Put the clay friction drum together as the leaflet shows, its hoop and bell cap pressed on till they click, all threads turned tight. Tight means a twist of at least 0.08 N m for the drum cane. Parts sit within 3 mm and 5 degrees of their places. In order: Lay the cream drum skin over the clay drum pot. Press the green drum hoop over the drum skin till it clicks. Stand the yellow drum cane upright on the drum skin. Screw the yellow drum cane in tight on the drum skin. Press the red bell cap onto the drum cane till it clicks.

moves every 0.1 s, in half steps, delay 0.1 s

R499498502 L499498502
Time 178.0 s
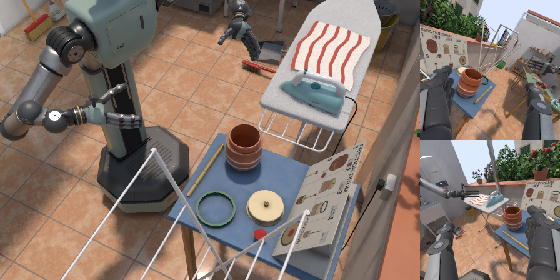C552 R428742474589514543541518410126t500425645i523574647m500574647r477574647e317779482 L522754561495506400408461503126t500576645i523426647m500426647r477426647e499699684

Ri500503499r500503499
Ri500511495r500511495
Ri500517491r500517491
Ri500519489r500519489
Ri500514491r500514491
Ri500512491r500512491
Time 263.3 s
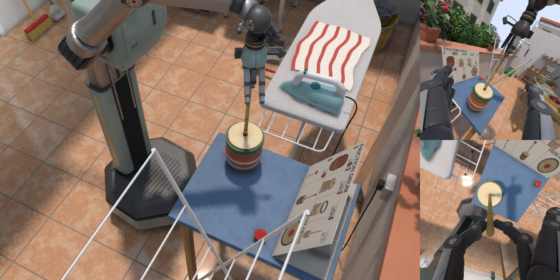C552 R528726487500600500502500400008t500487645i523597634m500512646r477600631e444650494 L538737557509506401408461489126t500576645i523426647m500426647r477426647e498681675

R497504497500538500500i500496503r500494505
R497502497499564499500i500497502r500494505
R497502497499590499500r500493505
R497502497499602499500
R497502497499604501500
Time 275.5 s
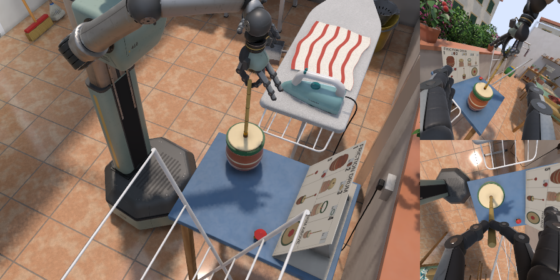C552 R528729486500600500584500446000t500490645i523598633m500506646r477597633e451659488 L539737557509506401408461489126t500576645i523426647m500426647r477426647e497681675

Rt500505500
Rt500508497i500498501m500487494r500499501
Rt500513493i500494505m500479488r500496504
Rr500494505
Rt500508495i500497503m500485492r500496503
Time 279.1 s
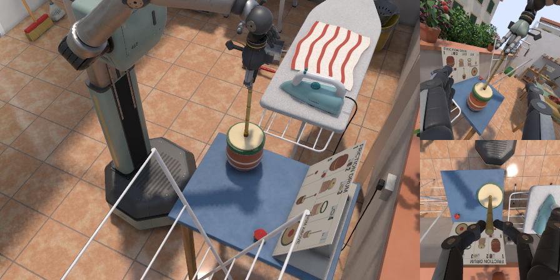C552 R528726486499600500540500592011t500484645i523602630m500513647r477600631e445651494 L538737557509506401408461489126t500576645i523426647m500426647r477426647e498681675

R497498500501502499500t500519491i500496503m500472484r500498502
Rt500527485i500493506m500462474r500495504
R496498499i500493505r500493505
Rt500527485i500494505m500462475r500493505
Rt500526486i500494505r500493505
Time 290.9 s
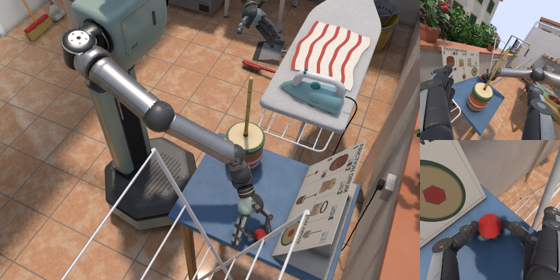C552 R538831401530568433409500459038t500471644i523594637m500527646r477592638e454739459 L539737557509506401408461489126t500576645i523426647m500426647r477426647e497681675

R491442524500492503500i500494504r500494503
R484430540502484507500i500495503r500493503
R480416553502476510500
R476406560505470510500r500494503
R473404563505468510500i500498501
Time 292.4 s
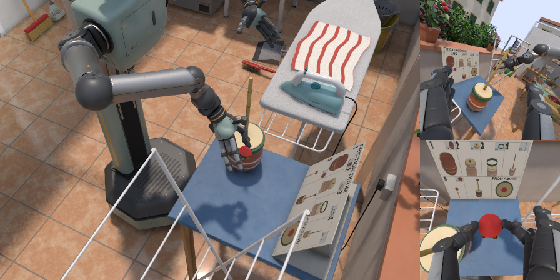C552 R521760448558576473465493406038t500471645i523582644m500527646r477578645e415683433 L538737557509506401408461489126t500576645i523426647m500426647r477426647e498681675

R472404562503466497500e449462501
R472402562503468497500e449466501
R472404559501468496500e452472501
R473404557503468494500e453476503
R473404557501468493500
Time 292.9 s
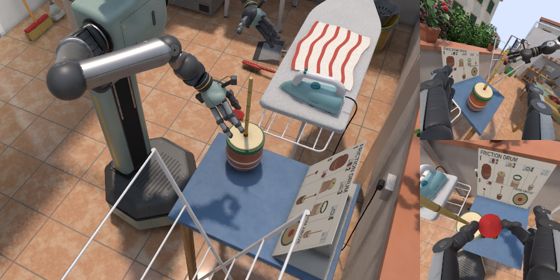C552 R514734465566574493496495400038t500471645i523582644m500527646r477578645e401674434 L538737557509506401408461489126t500576645i523426647m500426647r477426647e498682675

R475408556503470491500
R479414551505474491500
R486428541507480493500
R491444530508486494500
R496470516508492497500
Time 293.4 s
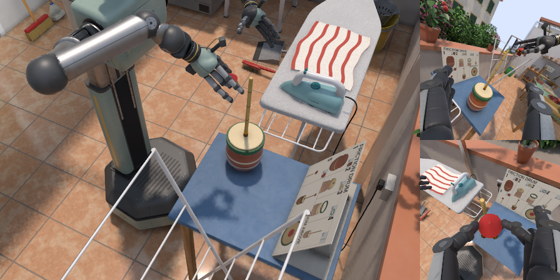C552 R510713479571570511518497402038t500471645i523582644m500527646r477578645e394671434 L538737557509506401408461489126t500576645i523426647m500426647r477426647e498682675

hold
hold
hold
hold
hold
R520500505
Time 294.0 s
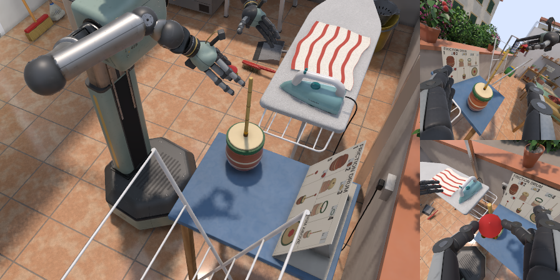C552 R509710481571568516521501402038t500471645i523582644m500527646r477578645e393672434 L538737557509506401408461489126t500576645i523426647m500426647r477426647e498682675

R543502510
R564504514e560482518
R570506517
R550514514
R526520508
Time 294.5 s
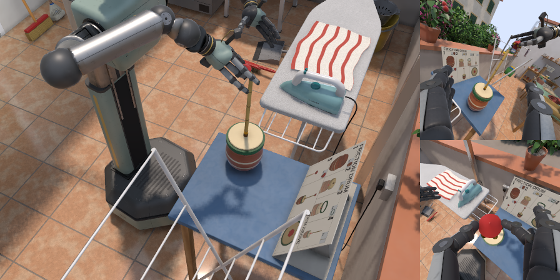C552 R524711484571569516521501402038t500471645i523582644m500527646r477578645e407669438 L539737557510506401408461489126t500576645i523426647m500426647r477426647e498682675

R507512501
hold
hold
hold
hold
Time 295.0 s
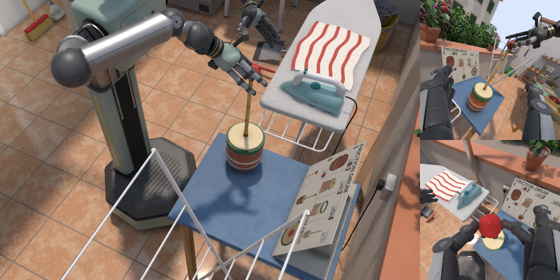C552 R526714485571568516521501402038t500471645i523582644m500527646r477578645e409669438 L538737557509506401408461489126t500576645i523426647m500426647r477426647e498681675

R500502500
R500506500
R497506500
R496506499
R496508499
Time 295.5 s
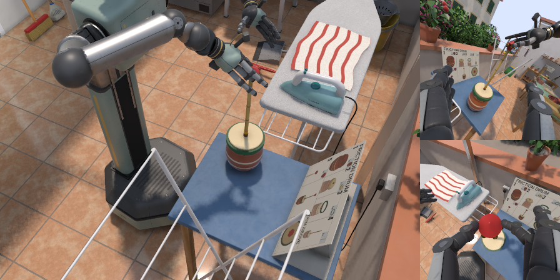C552 R527715485571568516521500402038t500471645i523582644m500527646r477578645e409670438 L539737557509506401408461489126t500576645i523426647m500426647r477426647e498681675

R494508500
R496506502
R497506500
R497508500
R496508499
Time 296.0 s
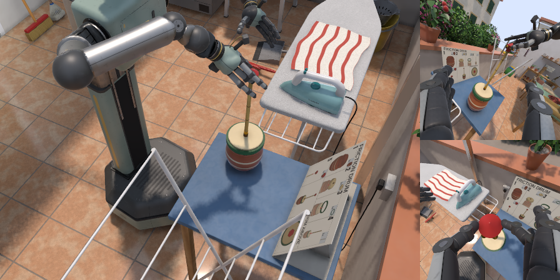C552 R527718485571568516521500402038t500471645i523582644m500527646r477578645e410671438 L539737557509506401408461489126t500576645i523426647m500426647r477426647e498681675

R496506499
R496506499
R496506499
R497506500
R497508500
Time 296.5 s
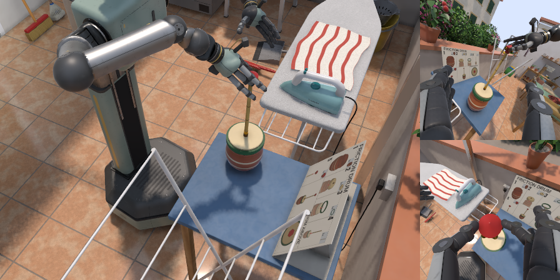C552 R527720485571568516521500402038t500471645i523582644m500527646r477578645e410672437 L538737557509506401408461489126t500576645i523426647m500426647r477426647e498681675

R497498500500500500500
R497498497
hold
hold
hold
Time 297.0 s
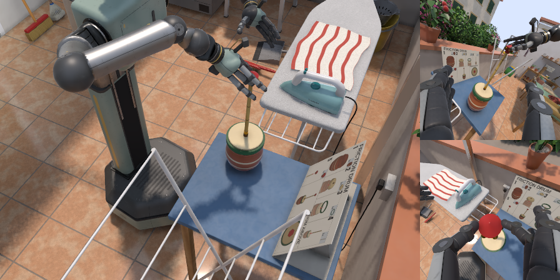C552 R527719485571568516521500402038t500471645i523582644m500527646r477578645e410672437 L538737557509506401408461489126t500576645i523426647m500426647r477426647e498682675

hold
R497502500
R497504500t500525491m500463484r500502499
R496508499t500536483m500450470
R496512499t500537482m500449469r500501500
R496514499t500537482i500499500m500448469
R496518499r500499501
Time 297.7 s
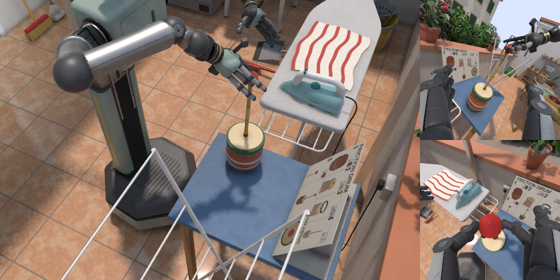C552 R527720485572567516521500402036t500473644i523582644m500527646r477580645e410673437 L538737557509506401408461489126t500576645i523426647m500426647r477426647e498682675

R497522497i500498500m500448468
R497522497i500497501r500499500
R497524497
R497526497
hold
hold
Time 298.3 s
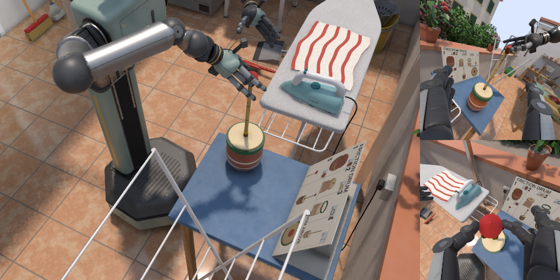C552 R527720485573567516521500402036t500473644i523578645m500527646r477578645e410673436 L538737557509506401408461489126t500576645i523426647m500426647r477426647e498682675

R497512497t500519494m500470489
R497502500t500499500m500499500
R497500500m500500501
R496500499501502501500
Rt500500499m500499500
R496498502t500499500m500500499
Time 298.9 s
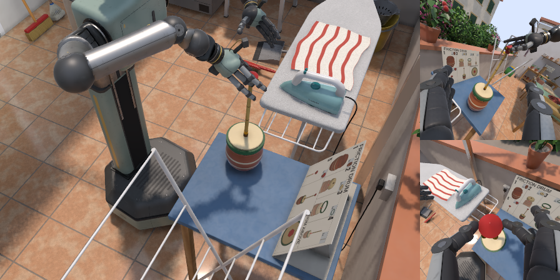C552 R527720485572568516521501402041t500471644i523578645m500529647r477578645e410673437 L539737557509506401408461489126t500576645i523426647m500426647r477426647e498682675

R497484500t500496500i500502499m500504499r500501499
R496468499500498500500t500491501i500512494m500509500r500512494
R486460500t500487501i500514492m500512500r500517490
R475462501t500488501i500514492m500511501r500516490
R453472505i500513491m500507500r500513491
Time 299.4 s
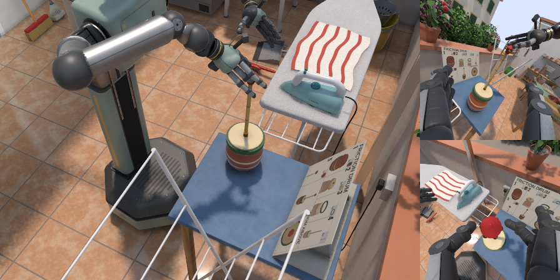C552 R526715485571568516521501402055t500464645i523587641m500536646r477587640e409671438 L539737557509506401408461489126t500576645i523426647m500426647r477426647e498681675

R437480509499500499500i500511492m500503500r500509493
R425484512r500506495e448492494
R428482515i500504496r500503498
R441480513r500504496
R456482508r500504496
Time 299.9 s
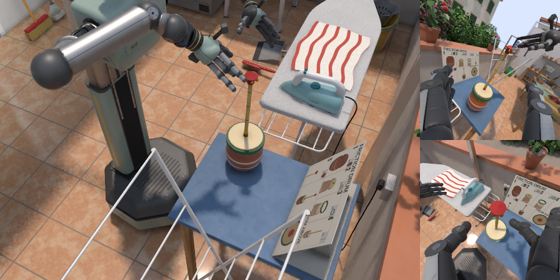C552 R510709488572568516521500402069t500456645i523601630m500543646r477599632e396669436 L538737557509506401408461489126t500576645i523426647m500426647r477426647e498681675

R477488503i500504496r500502498
Ri500504496
Ri500504496
hold
hold
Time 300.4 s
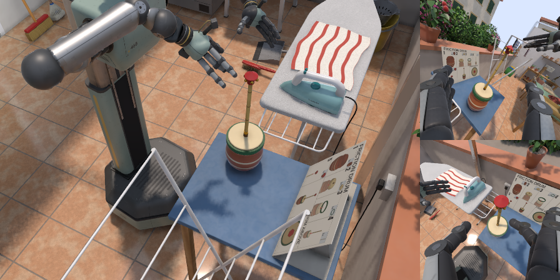C552 R505706489572568516521500402069t500456645i523599633m500543646r477603629e392668436 L539737557509506401408461489126t500576645i523426647m500426647r477426647e498682675

hold
Ri500504496
hold
hold
hold
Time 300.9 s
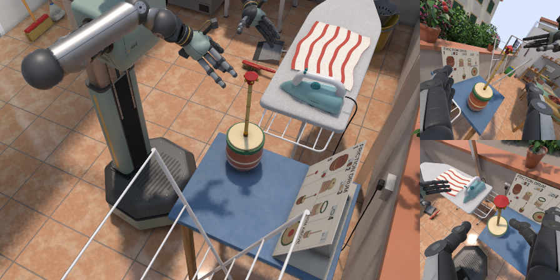C552 R505706489572568516521500402069t500456645i523598633m500543646r477603629e392668436 L538737557509506401408461489126t500576645i523426647m500426647r477426647e498681675

Ri500504496
hold
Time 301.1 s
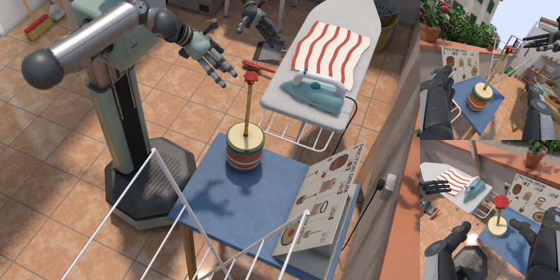C552 R505706489572568516521500402069t500456645i523598633m500543646r477603629e392668436 L539737557509506401408461489126t500576645i523426647m500426647r477426647e498681675

hold
hold
Ri500504496
hold
hold
hold
Ri500504496
hold
hold
hold
Ri500504497
hold
hold
Ri500504496
hold
Ri500504497
hold
hold
Ri500501499
done
